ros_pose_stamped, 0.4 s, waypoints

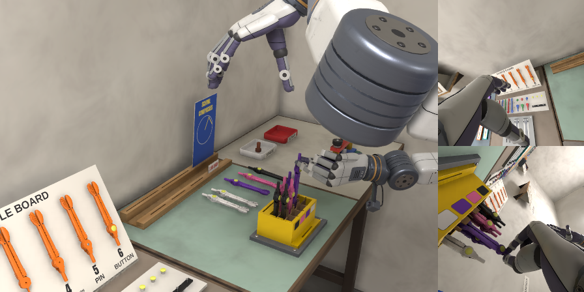R 423 -252 180, 94 -32 13, 32 95 1, 0, tips 16 37 124, 16 55 126, 6 45 64, -10 42 57, -21 41 52. L 523 19 432, 0 0 -100, -100 0 0, 96, tips 15 12 123, 21 -106 124, 4 -106 125, -13 -107 122, -28 -104 102. Base. Camera 444 787 643, 15 -91 -39, -98 -18 4
right_pose: {position: {x: 0.4231, y: -0.2518, z: 0.1797}, orientation: {x: 0.110, y: 0.651, z: -0.117, w: 0.742}}
right_gripper: {position: 0.0000}
right_thumb: {thumb_x: 0.0156, thumb_y: 0.0374, thumb_z: 0.1244}
right_index: {index_x: 0.0162, index_y: 0.0552, index_z: 0.1262}
right_middle: {middle_x: 0.0063, middle_y: 0.0445, middle_z: 0.0637}
right_ring: {ring_x: -0.0099, ring_y: 0.0423, ring_z: 0.0567}
right_little: {little_x: -0.0213, little_y: 0.0407, little_z: 0.0522}
left_pose: {position: {x: 0.5231, y: 0.0194, z: 0.4322}, orientation: {x: 0.708, y: -0.707, z: 0.000, w: 0.001}}
left_gripper: {position: 0.0960}
left_thumb: {thumb_x: 0.0150, thumb_y: 0.0120, thumb_z: 0.1231}
left_index: {index_x: 0.0211, index_y: -0.1056, index_z: 0.1242}
left_middle: {middle_x: 0.0040, middle_y: -0.1062, middle_z: 0.1253}
left_ring: {ring_x: -0.0126, ring_y: -0.1069, ring_z: 0.1215}
left_little: {little_x: -0.0282, little_y: -0.1043, little_z: 0.1022}
base: {forward: 0.0000, left: 0.0000, turn_left: 0.000}

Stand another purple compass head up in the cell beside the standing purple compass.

right_pose: {position: {x: 0.4231, y: -0.2519, z: 0.1335}, orientation: {x: 0.110, y: 0.651, z: -0.118, w: 0.741}}
right_thumb: {thumb_x: 0.0162, thumb_y: 0.0465, thumb_z: 0.1220}
right_index: {index_x: 0.0176, index_y: 0.0461, index_z: 0.1233}
right_middle: {middle_x: 0.0063, middle_y: 0.0439, middle_z: 0.0642}
right_ring: {ring_x: -0.0100, ring_y: 0.0424, ring_z: 0.0563}
right_little: {little_x: -0.0208, little_y: 0.0407, little_z: 0.0525}
left_pose: {position: {x: 0.5230, y: 0.0197, z: 0.4323}, orientation: {x: 0.708, y: -0.707, z: 0.000, w: 0.001}}
base: {forward: 0.0001, left: 0.0002, turn_left: 0.000}
